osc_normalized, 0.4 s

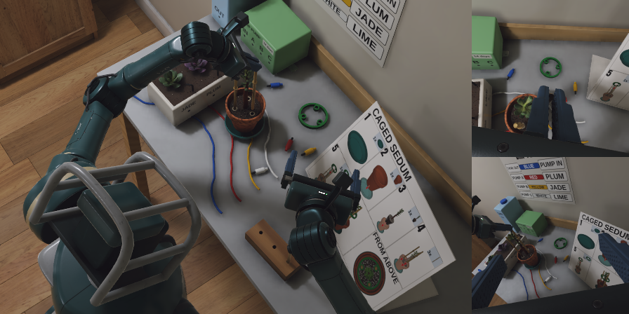R 431 -119 496, 74 54 -40, 55 -83 -11, 110. L 593 246 307, 64 -22 -73, -33 -94 -1, 6. Base. Camera -122 -465 1623, 34 36 -87, 76 -65 2

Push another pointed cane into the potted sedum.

[0.000, 0.000, 0.000, 0.000, 0.000, 0.000, -1.00, 0.004, 0.009, -0.007, -0.005, 0.007, 0.010, 1.00, 0.000, 0.000, 0.000]
